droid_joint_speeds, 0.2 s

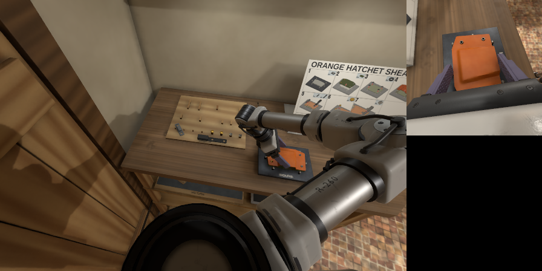R joints 72 102 -122 110 -112 100 141, 580 -341 48, -30 -69 -66, -95 27 15, 90. Torso joints 656. Base. Camera 242 -5 640, 61 -5 -79, -9 -100 0

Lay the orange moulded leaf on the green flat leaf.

[-0.04, -0.01, -0.02, -0.03, 0.00, 0.04, 0.02, 0.28, 0.000, 0.000, 0.000, 0.00]
